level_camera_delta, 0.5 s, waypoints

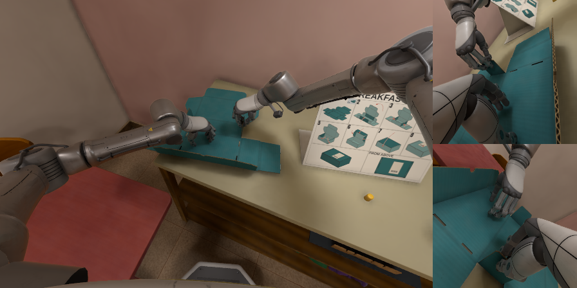R 111 596 569, 2 99 14, -99 0 12, 0, tips 17 43 134, 24 56 136, 5 55 134, -12 54 131. L -58 627 497, 0 100 7, -89 3 -46, 49, tips 13 -18 134, 25 -84 135, 7 -84 135, -11 -84 131. Base. Head 4 52. Camera 662, 0 79 61, 100 0 0

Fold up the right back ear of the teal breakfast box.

R502497486518509497501t504539478i495476487m500492496r501494497 L504529510500509499501t500500500i500501500r500500500 B500500500
